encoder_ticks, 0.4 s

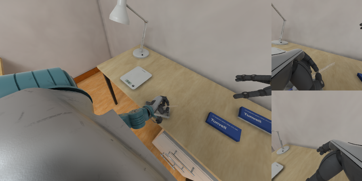R joints 52 13 -12 99 56 -83 42, 582 -66 274, -12 77 -62, 99 14 -2, 96, tips 15 -12 123, 21 106 124, 4 106 125. L joints -8 16 -32 128 -38 -45 103, 437 89 76, 59 -59 -56, -77 -61 -18, 0, tips 18 -34 107, 19 -54 108, 6 -44 68. Torso joints 253. Camera 141 53 547, 41 42 -81, 72 -69 0
2643,2194,1910,3170,2682,1103,2528,96,15,-12,123,21,106,124,4,106,125,1957,2233,1681,3505,1611,1534,3221,0,18,-34,107,19,-54,108,6,-44,68,253

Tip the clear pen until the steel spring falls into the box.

2643,2194,1910,3170,2682,1103,2528,96,15,-12,123,21,106,124,4,106,125,1995,2187,1660,3490,1606,1530,3225,1,18,-37,106,20,-51,106,6,-44,68,253
